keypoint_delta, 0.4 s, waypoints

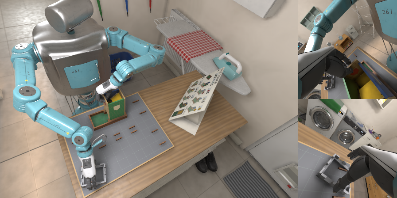R -161 876 195, 0 100 -1, 19 -1 -98, 96, tips 15 -12 123, 21 106 124, 4 106 126. L -150 739 542, -3 100 0, 90 3 43, 0, tips 16 -40 124, 24 -55 125, 3 -54 124. Base. Camera 1814, 10 79 60, 99 -12 0

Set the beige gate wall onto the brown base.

R500500500t500501501i500500499m500500500 L500505501501500500501500500t502475488i496515493m501508496 B500500500
